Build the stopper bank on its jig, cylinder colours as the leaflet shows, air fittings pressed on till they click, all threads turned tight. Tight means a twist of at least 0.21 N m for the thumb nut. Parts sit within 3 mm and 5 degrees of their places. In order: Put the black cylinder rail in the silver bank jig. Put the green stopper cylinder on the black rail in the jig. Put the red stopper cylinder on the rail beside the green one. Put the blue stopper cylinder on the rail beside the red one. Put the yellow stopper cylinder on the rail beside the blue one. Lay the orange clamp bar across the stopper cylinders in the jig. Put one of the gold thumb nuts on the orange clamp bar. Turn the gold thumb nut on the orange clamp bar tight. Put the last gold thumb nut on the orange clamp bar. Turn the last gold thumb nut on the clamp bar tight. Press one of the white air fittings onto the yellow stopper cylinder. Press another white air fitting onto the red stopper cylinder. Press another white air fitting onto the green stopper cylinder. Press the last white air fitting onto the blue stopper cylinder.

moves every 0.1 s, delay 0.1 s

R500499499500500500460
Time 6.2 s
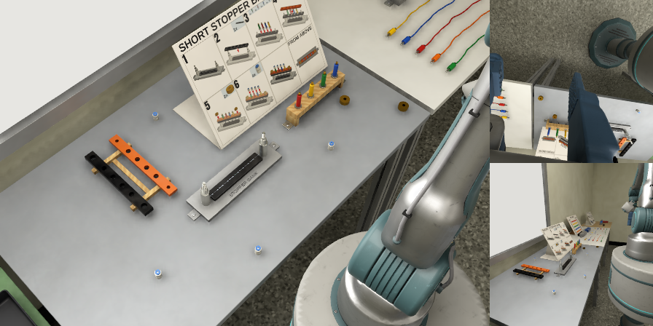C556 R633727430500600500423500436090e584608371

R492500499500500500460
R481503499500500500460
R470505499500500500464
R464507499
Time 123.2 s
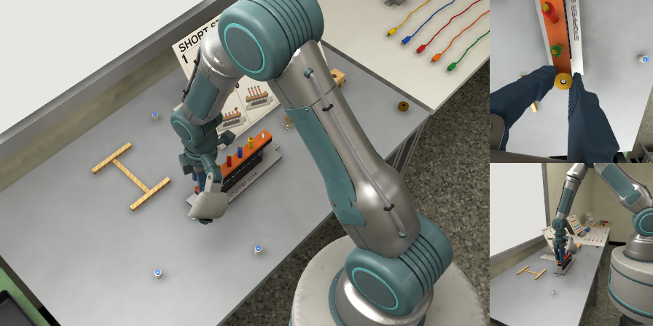C556 R478776420501600500527500404025e510628389

R495499499500558502500
R495499501500559501500
R496499502500559501500
R497499503500559501500
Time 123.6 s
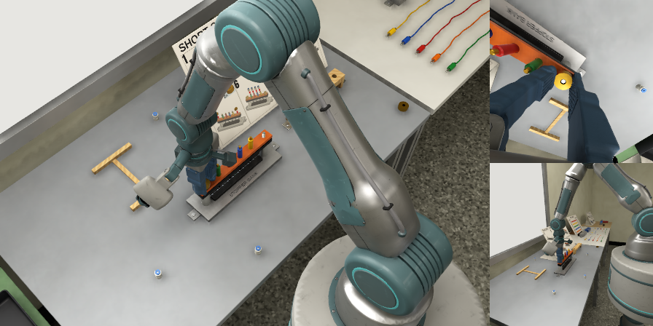C556 R475776420500600500444500417025e509629389

R498499503500557501500
R499499503500550501500
R500499502501541500500
R500499501501529500500
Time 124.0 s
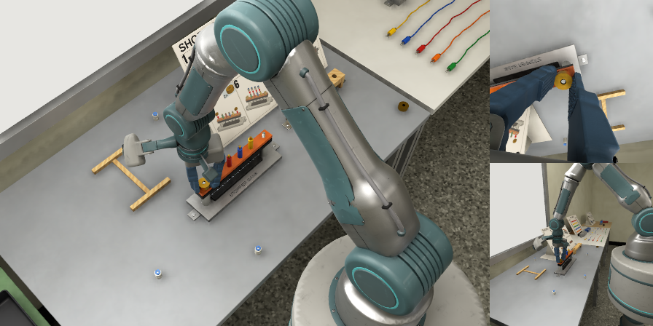C556 R474776423500600500401500484025e508629390

R500499500500519500500
R500499499500510500500
hold
hold
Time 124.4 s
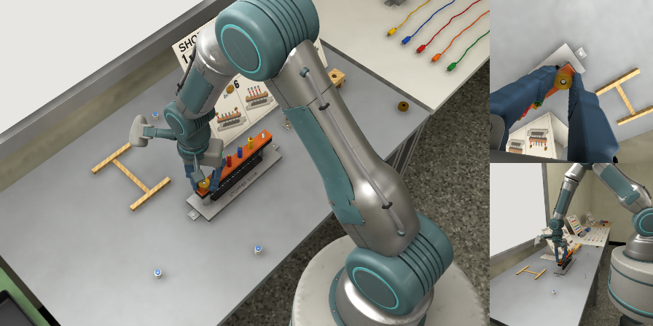C556 R474776424500600500401500514025e508630391

R500499499500506500500
R500499499500511500500
R500499499500513500500
R500499499500512500500
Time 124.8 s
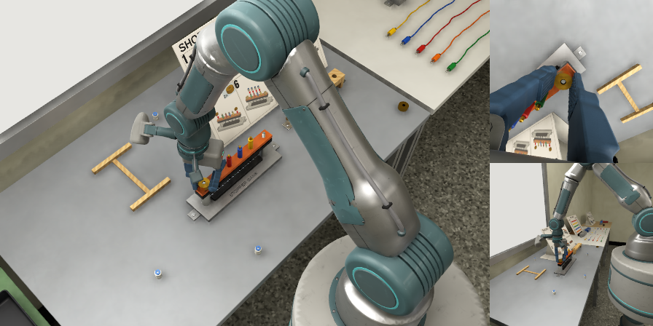C556 R474776424500600500402500521025e509630391

R500499499500509500500
hold
hold
R500499499500501500510
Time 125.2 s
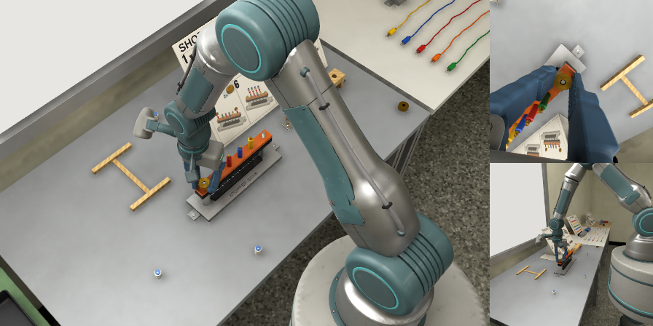C556 R474776424500600500405500531025e509630391

R500499499500501500505
hold
hold
hold
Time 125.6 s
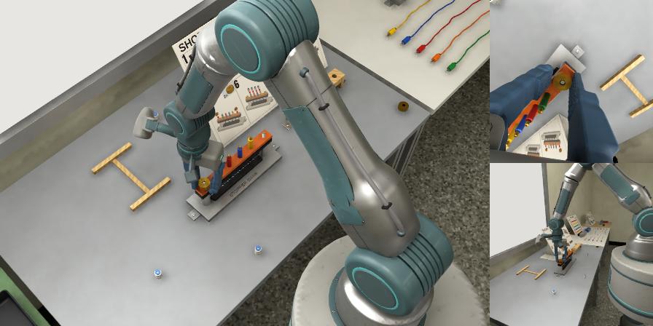C556 R474776424500600500405500532030e509630391

hold
R500492500
R499485500
R500475500
R504469500500500500512
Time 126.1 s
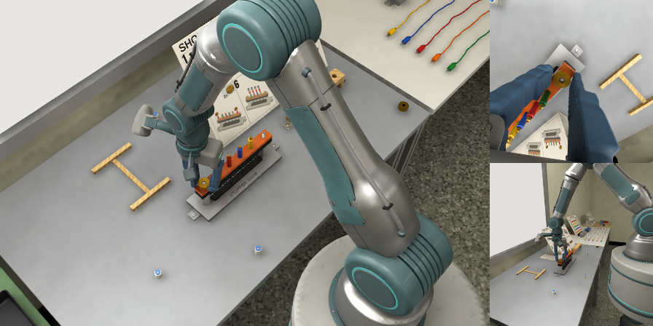C556 R473773424500600500405500532030e510628390

R519470503500498500500
R535477507500496500500
R547489511500494500500
R552500514500493500500
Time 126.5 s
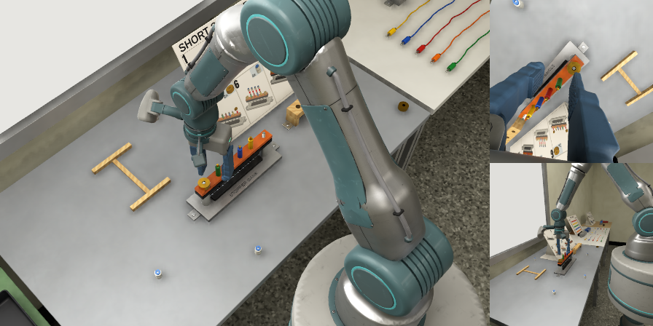C556 R481762425499600500404499529042e519620385

R553506516500493499500
R553507517500493499500
R552508518500492499500
R552508520500491499500
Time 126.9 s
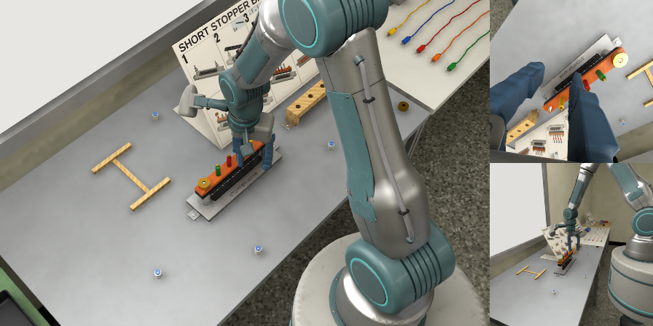C556 R503764432499600500402499519042e530618390

R551508522501491499500
R551508523501491499500
R550508523500491499500
R549508525500491499500
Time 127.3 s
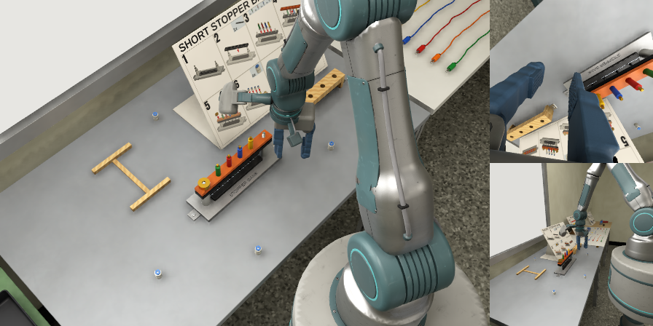C556 R524767441499600500400499506042e540620398

R548508526501490499500
R548509526501490499500
R548508527501490499500
R547508528501490499500
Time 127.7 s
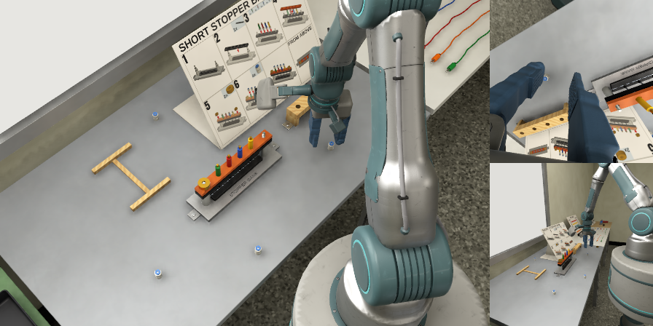C556 R545771452499600500400499492042e552624406

R546508529500491499500
R546508530500491499500
R545508531501491499500
R544507531501491499500
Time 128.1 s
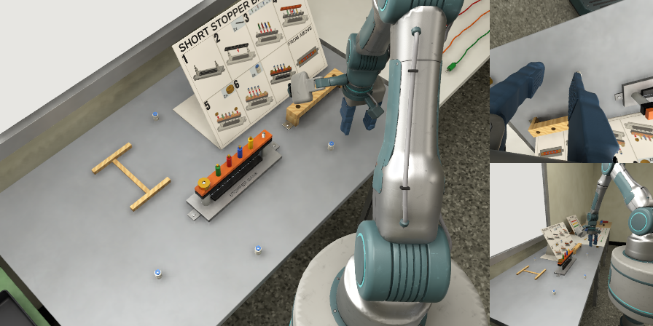C556 R565775464499600499403499478042e563631414

R543507532501492499500
R543507534501492499500
R542508534501492499500
R541509534500493499500
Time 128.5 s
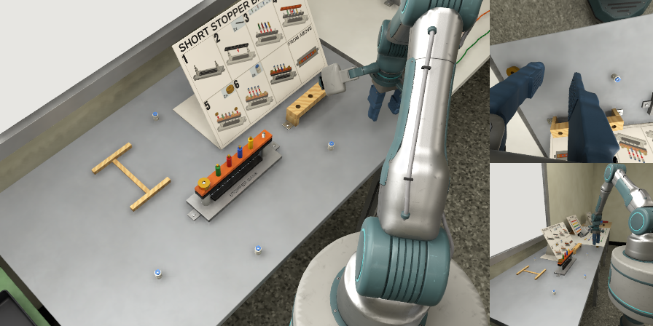C556 R584778478499600500406499466042e574639420

R538510533500494499500
R534511530501495499500
R524511521501496499500
R513510511
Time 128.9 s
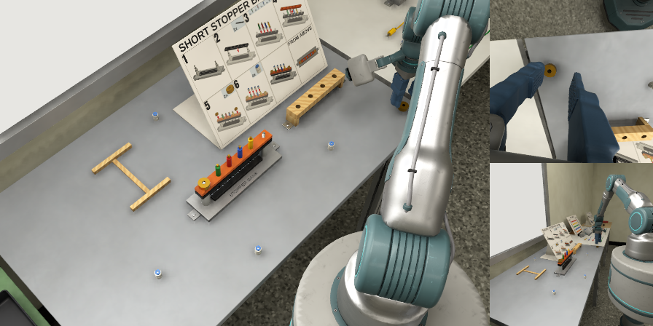C556 R600783492499600499410499457042e583652427

R504505505
hold
R500498499
hold
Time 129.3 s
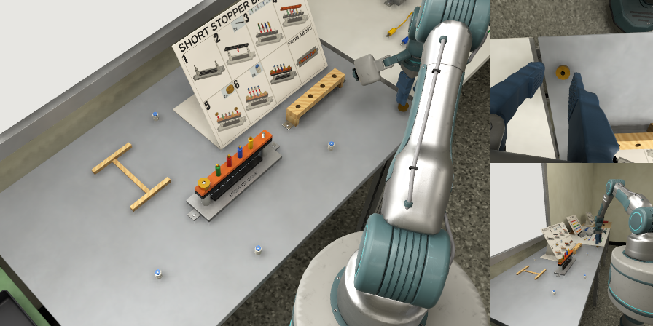C556 R604786496500600499411499455042e585657429

hold
hold
R499498498
hold
R499498498
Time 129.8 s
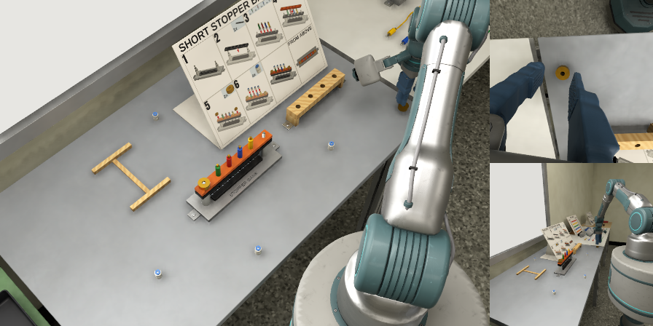C556 R604786495500600500411500455042e585657429

hold
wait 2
R499504501
R499510502
R499516501
